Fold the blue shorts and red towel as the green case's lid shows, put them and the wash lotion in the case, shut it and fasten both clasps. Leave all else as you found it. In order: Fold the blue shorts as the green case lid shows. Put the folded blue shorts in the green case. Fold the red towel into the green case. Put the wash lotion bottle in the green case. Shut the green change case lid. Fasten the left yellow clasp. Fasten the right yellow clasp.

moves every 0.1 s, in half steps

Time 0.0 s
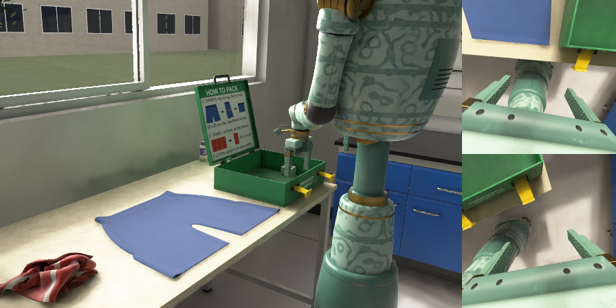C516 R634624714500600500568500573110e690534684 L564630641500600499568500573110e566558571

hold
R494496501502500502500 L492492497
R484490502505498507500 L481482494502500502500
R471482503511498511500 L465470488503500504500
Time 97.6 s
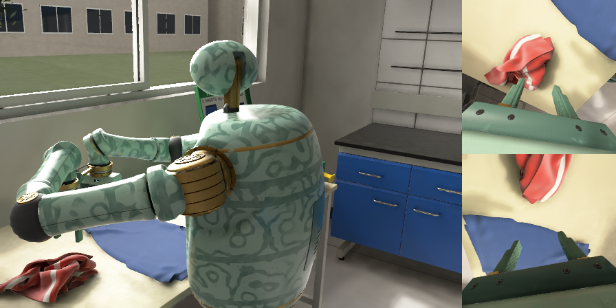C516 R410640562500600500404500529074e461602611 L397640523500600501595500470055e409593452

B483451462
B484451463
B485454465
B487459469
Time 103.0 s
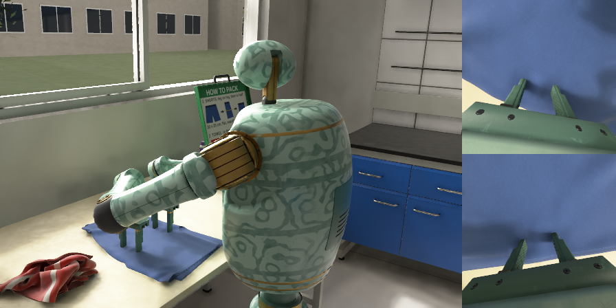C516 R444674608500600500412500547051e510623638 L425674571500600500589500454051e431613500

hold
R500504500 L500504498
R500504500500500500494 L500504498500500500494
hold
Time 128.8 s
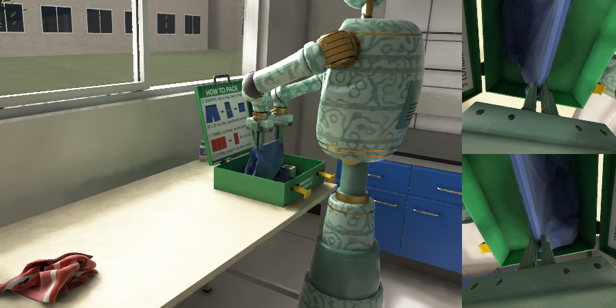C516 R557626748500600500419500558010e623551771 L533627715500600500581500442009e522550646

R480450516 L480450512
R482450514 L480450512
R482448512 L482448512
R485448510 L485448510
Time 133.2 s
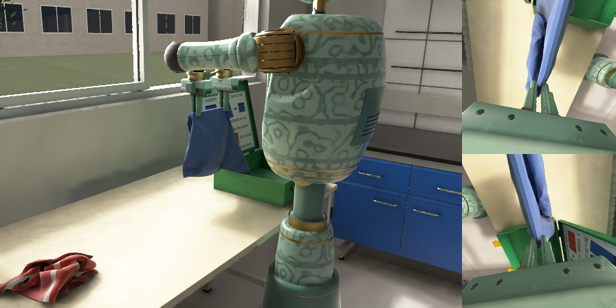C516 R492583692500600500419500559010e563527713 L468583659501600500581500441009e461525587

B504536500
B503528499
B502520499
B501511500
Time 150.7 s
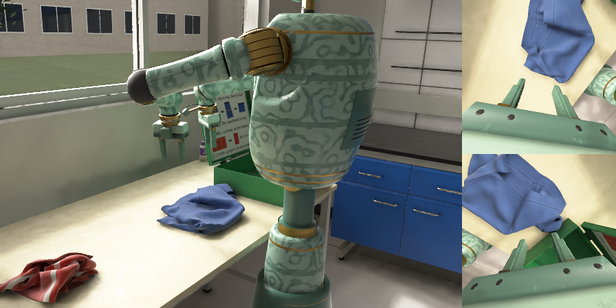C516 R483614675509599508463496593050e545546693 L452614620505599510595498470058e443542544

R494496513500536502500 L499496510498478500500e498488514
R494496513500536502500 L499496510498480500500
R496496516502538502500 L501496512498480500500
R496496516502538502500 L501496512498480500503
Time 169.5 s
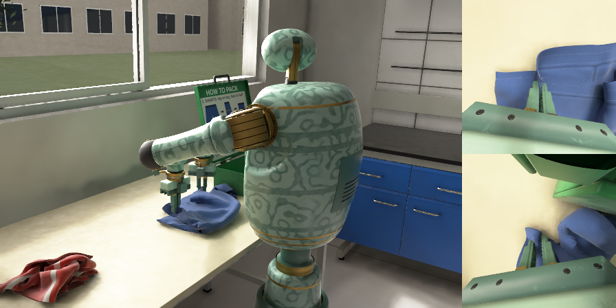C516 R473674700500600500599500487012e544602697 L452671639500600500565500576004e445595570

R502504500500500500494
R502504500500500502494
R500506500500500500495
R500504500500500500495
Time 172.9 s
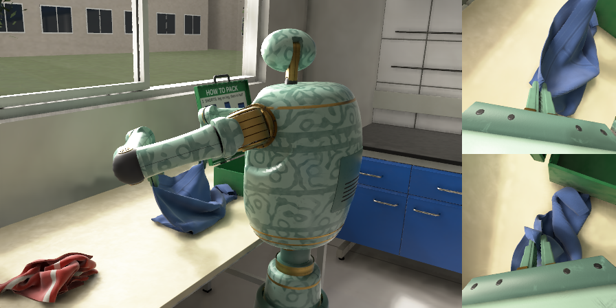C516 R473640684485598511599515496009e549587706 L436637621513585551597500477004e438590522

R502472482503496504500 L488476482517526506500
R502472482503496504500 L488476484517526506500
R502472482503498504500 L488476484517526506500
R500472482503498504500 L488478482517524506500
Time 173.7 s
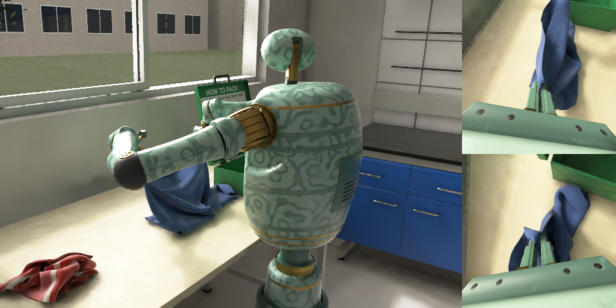C516 R474631678480597515598520500009e548582707 L432630616523575562587514452004e440590513

R500498500 L500498500
hold
R500498500500500502500
hold
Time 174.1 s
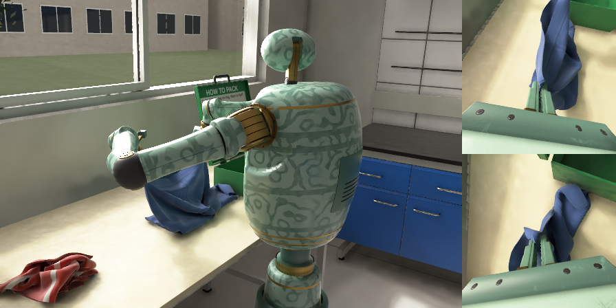C516 R473631678479597515598521500009e548582707 L432630616523575562587514452004e440590513

R502498500
R502492498 L502492498
R502484498e500478498 L502484498e502488500
R500476500e502464496 L500476498e506482503
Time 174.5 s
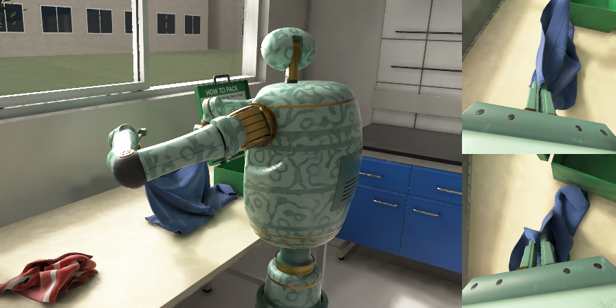C516 R473629678479597515598521500009e548581707 L432628616523575562587514452004e440589513

R502470500e502458496 L500470498e506476503
R502466498e502458496 L502466498e506470503
R502458500e503452494 L502460500e506464503
R500450500e503446494 L500452500e506460503
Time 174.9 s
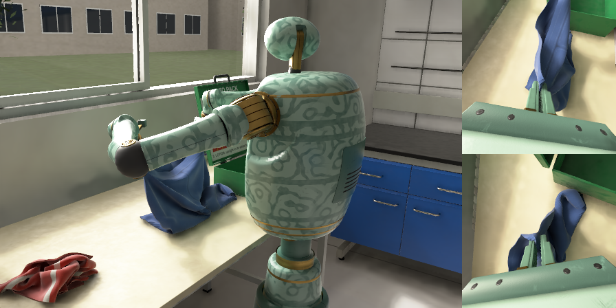C516 R474621678479597515598521500009e549571706 L432620616523575562587514452004e442583513

R502446498e502442496 L500446498e504458502
R502452498e502448496 L500450498e504462502
R500460500e503456494 L500458500e506464503
R500458500e503456494 L502458500e506462503
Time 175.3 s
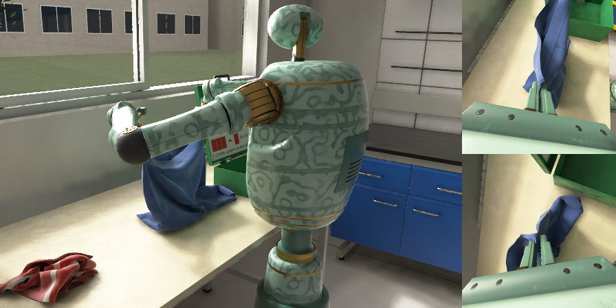C516 R473611678479597515598521500009e549560705 L432610616523575562587514452004e443574513

R502456500e503452494 L502456500e504460502
R502460498e502456496 L502460498e504462502
R500462498e502460496 L500462498e504464502
R500462500e502460496 L500462500e504464502
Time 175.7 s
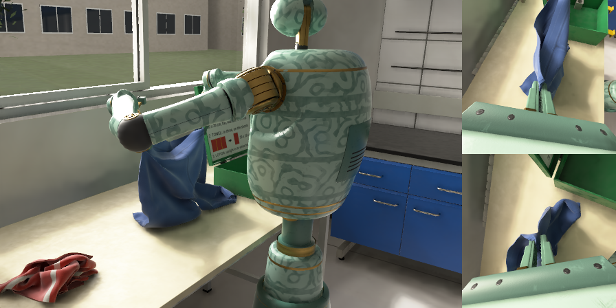C516 R474603678479597515598521500009e550550704 L432603616523575562587514452004e444566514

R502458500e502456496 L500458500e504462502
R502458500e502456496 L502458498e504460502
R502456498e502454496 L502456498e504458502
R502454498e502452496 L500454500e504458502
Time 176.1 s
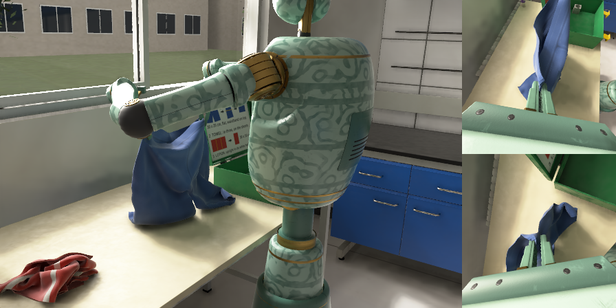C516 R474593678479597515598521500009e550541703 L432593616523575562587514452004e445558514

R500456500e502452496 L500454500e504458502
R500456500e500452496 L502456500e502456502
R500456500e500454498 L500456498e502458500
R500456500e500456498 L500458498e502460502
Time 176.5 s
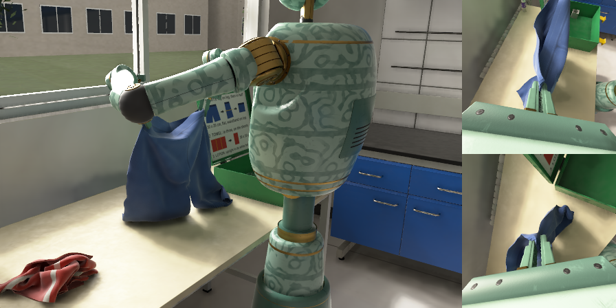C516 R474585678479597515598521500009e550531702 L432584616523575562587514452004e445549515

R502458498e502458498 L502460498e502462502
R502460498e502458498 L502460500e502462502
R502460498e500458498 L500458500e502462502
R500460500e500458498 L500460498e502462502
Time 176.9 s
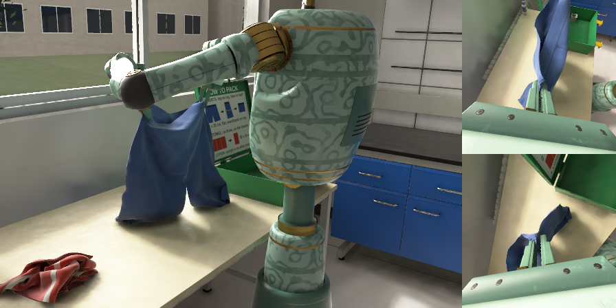C516 R474576678479597515598521500009e551522702 L432575616523575562587514452004e446540515

R500458500e500456498 L500458498e502460500
R502454500e500454498 L502454498e502458502
R502452500e500452498 L502452500e502458502
R502456500e500454498 L502456500e502458502
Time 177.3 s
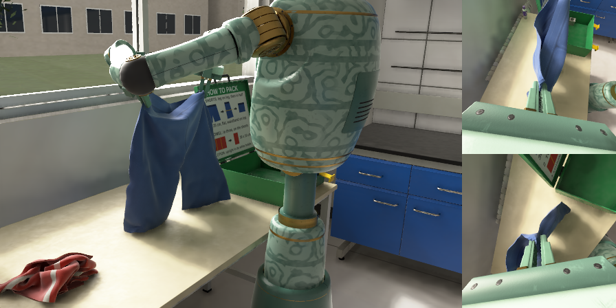C516 R474567678479597515598521500009e551512702 L432567616523575562587514452004e446532515

R502454498e500452498 L500454500e500456502
R500456498e500454500 L500456500e500458502
R500458500e500458500 L502458498e500462502
R502460500e500460500 L502460498e502464500
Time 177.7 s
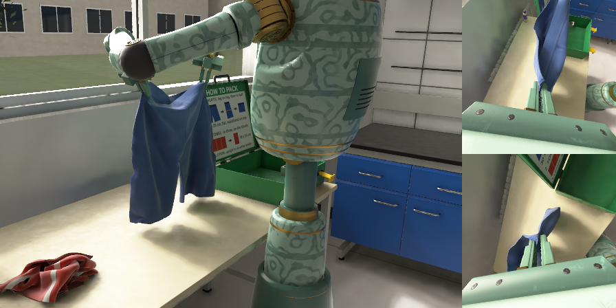C516 R473557678479597515598521500009e551503701 L432557616523575562587514452004e446523515

R502456500e500456500 L500456498e502460502
R502456498e500454500 L500456500e502458502
R502454498e498452500 L502454500e500456502
R502456498e500454500 L502456498e500460500
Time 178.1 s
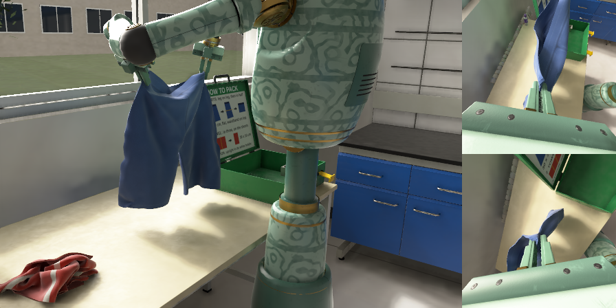C516 R474549678479597515598521500009e551493701 L432549616523575562587514452004e447514515

R500460500e500458500 L500460498e502464500
R500466500e500460500 L500466498e504466502
R502472500e500466500 L502474498e502470502
R502480500e500476500 L502480498e502480500
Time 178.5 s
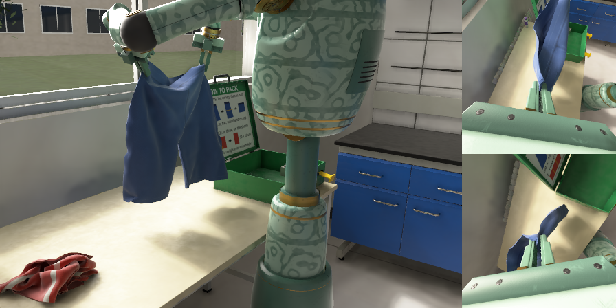C516 R474542678479597515598521500009e551485701 L432541616523575562587514452004e447507515

R502488498e500486500 L502488498
hold
hold
L500496500
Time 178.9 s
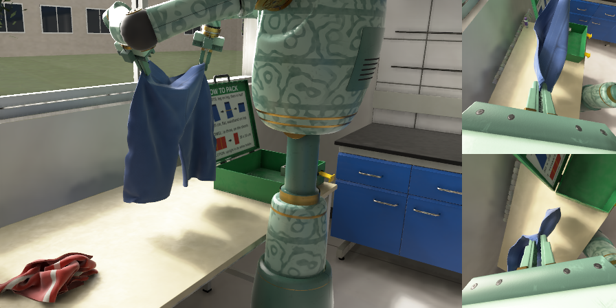C516 R474541678479597515598521500009e551483701 L432541616523575562587514452004e447506515

hold
hold
hold
hold
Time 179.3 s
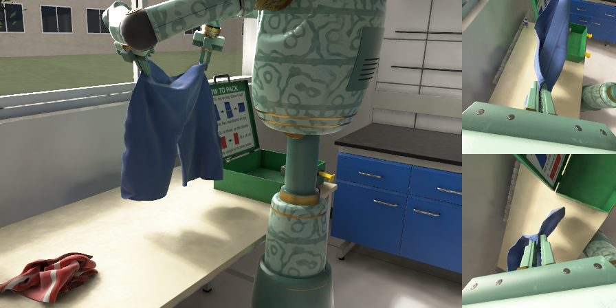C516 R474541678479597515598521500009e551483701 L432540616523575562587514452004e447506516

hold
hold
hold
hold
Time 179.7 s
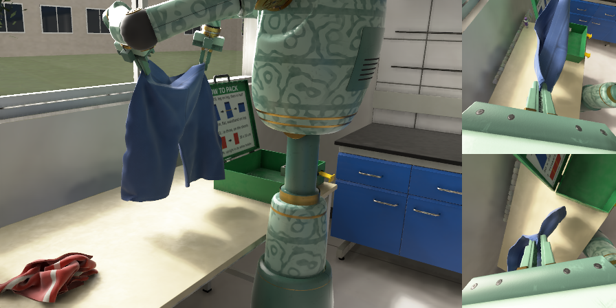C516 R474541678479597515598521500009e551483701 L432540616523575562587514452004e447506516

hold
hold
hold
hold
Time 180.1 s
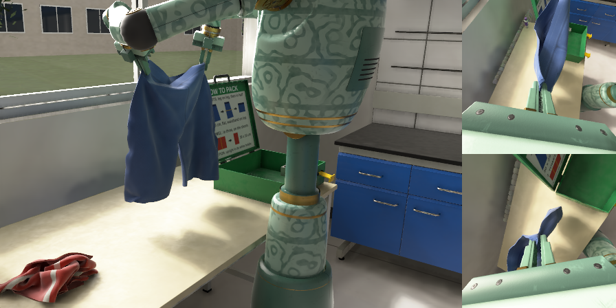C516 R474541678479597515598521500009e551483701 L432540616523575562587514452004e447506516

hold
hold
hold
hold
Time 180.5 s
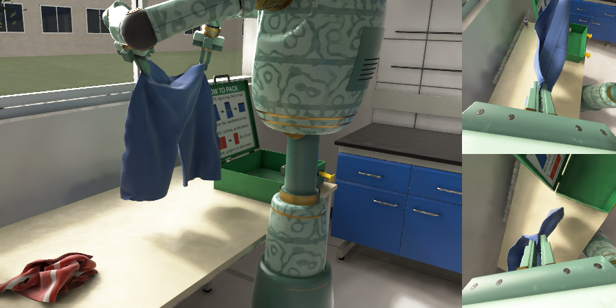C516 R474541678479597515598521500009e551483701 L432540616523575562587514452004e447506516

hold
hold
hold
hold
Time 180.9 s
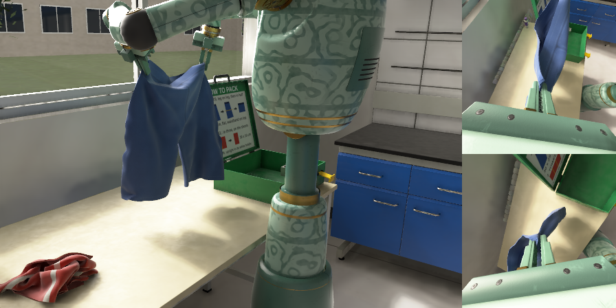C516 R474541678479597515598521500009e551483701 L432540616523575562587514452004e447506516

hold
hold
hold
hold
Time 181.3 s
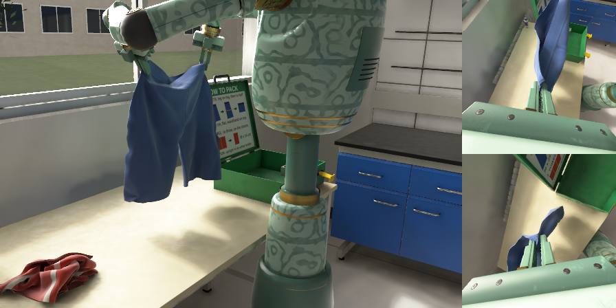C516 R474541678479597515598521500009e551483701 L432540616523575562587514452004e447506516

hold
hold
hold
hold
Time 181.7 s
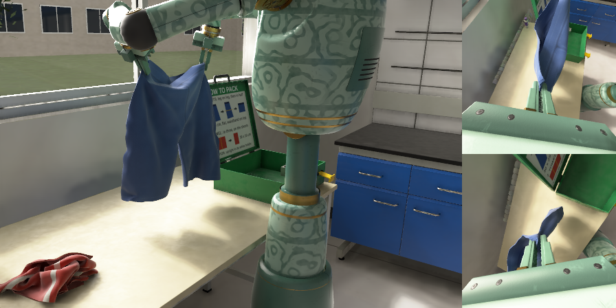C516 R474541678479597515598521500009e551483701 L432540616523575562587514452004e447506516

hold
hold
hold
hold
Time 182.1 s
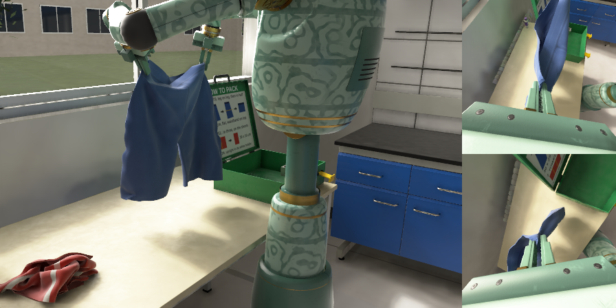C516 R474541678479597515598521500009e551483701 L432540616523575562587514452004e447506516

L499498496
L497498494
L495498491
L493498489
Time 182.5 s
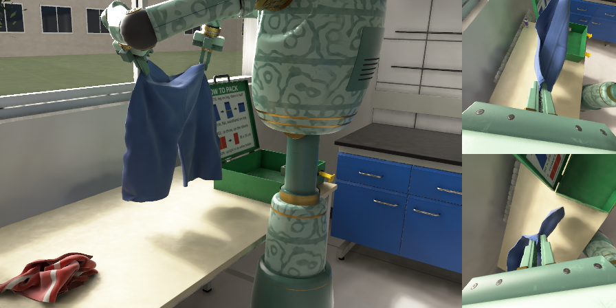C516 R474541678479597515598521500009e551483701 L431540615523575562587514452004e447506515

L493498489
L493498489
L493498491
L493500491
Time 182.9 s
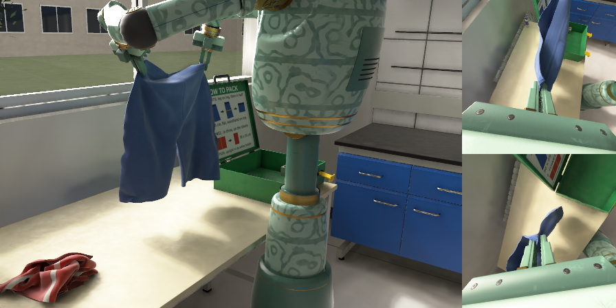C516 R474541678479597515598521500009e551483701 L429540613523575562587514452004e448505514

L493500491
L493498489
L493498489
L493498489
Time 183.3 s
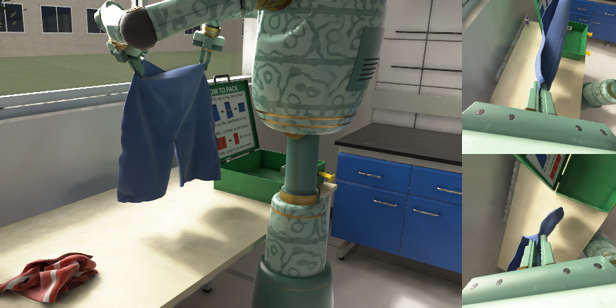C516 R474541678479597515598521500009e551483701 L427540611523575562587514452004e448505513

L493498489
L493498489
L493498491
L493498489
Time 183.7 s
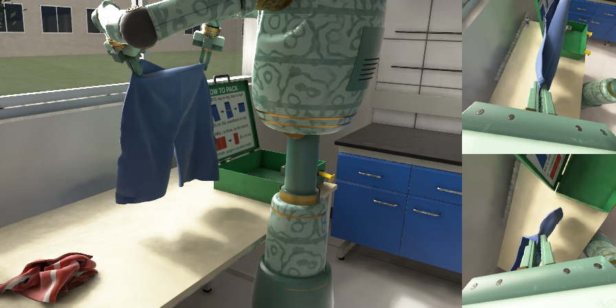C516 R473541678479597515598521500009e551483701 L426540609523575562587514452004e448505512

R502498500 L502498500500500500500
L504498502
hold
R502498500
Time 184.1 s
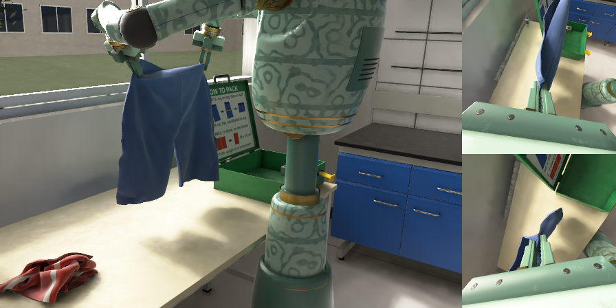C516 R473541678479597515598521500009e551483701 L426540609523575562587513452004e448505512

hold
hold
hold
hold
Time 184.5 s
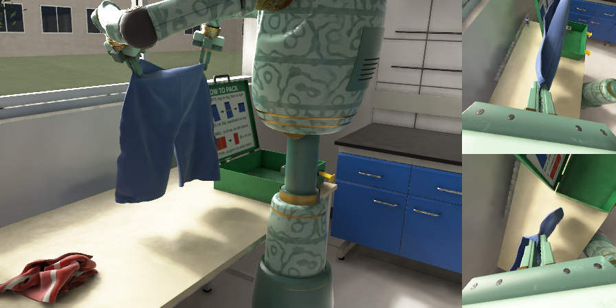C516 R473541678479597515598521500009e550483701 L426540609523575562587513452004e448505512

hold
hold
hold
hold
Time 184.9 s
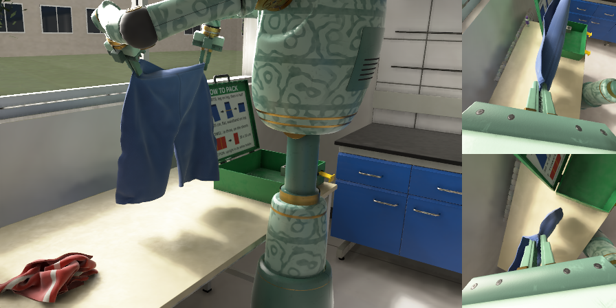C516 R473541678479597515598521500009e550483701 L426540609523575562587513452004e448505512

hold
hold
hold
hold
hold
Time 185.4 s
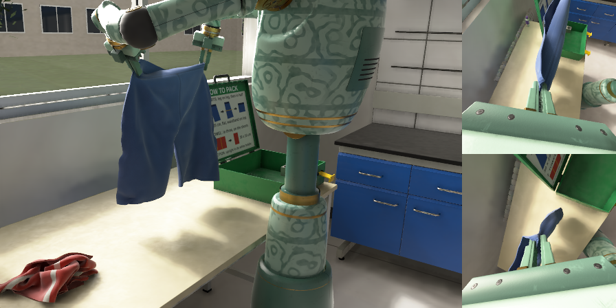C516 R473541678479597515598521500009e550483701 L426540609523575562587513452004e448505512

hold
hold
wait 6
R500500502 L500498500
R493500507503500504500 L491498505501500506500
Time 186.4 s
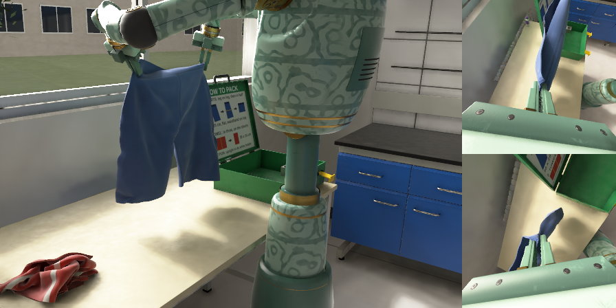C516 R473541678479597515598521500009e550483701 L426540610523575562587514452004e448505512

R482498514507498509500 L480498514505500511500
R469498522510498513500 L467498522510500515500
R458500531514498518500 L458500529514500520500
R453498535516498520500 L454500533515500522500
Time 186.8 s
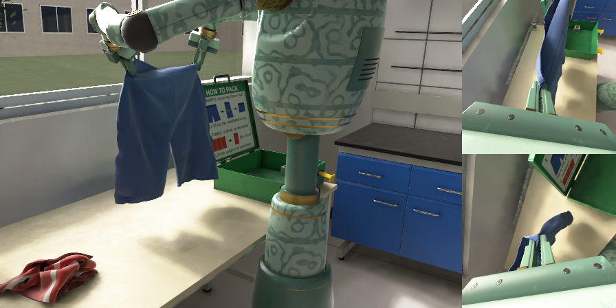C516 R466541684469592523595531504009e550485700 L419540615515572568584527453004e448507515

R454498533516498520500 L451498534515500522500
R456498533518498520500 L454498533515500524500
R456498533518498520500 L454498533515498524500
R456496533518498520500 L454498533515498522500
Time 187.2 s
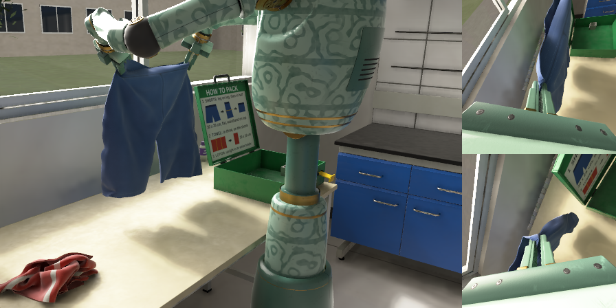C516 R456541691457584533590543509009e548488699 L409540622504566575578545457004e448510521

R454496533516498520500 L454496533515498522500
R454496533515496522500 L454496533515498524500
R454496533517496522500 L453496535517500524500
R456496533518498520500 L455496535517500522500
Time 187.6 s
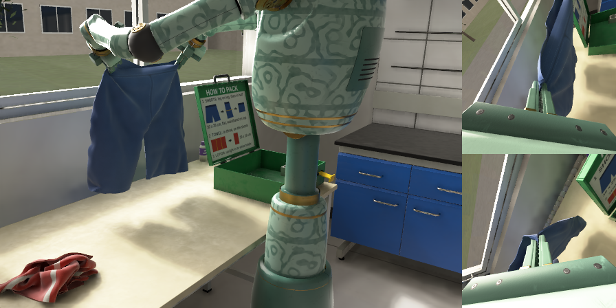C516 R447541697446574540584552516003e546492697 L400540629496558582571560462004e449514529

R456496533516498520500 L456496533515498522500
R456496531515498522500e487510488 L454496533515498524500
R456496531517498522500 L454496533515498524500
R454494531518498520500 L454494533515498522500
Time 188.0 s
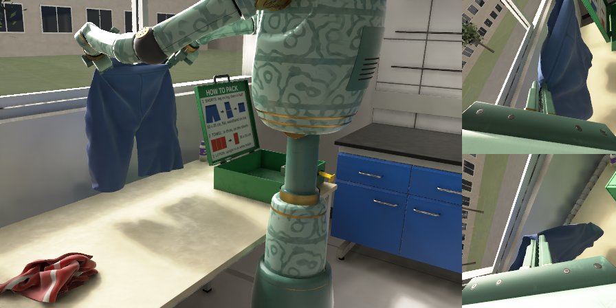C516 R436541705435559548574562524003e543494694 L389540637486546588559575470004e450516539

R456494531516498520500 L456494531515498522500
R465494526512498518500 L465494526514498518500
R476496517510498513500 L475496519510498513500
R489496509 L487496510505500509500
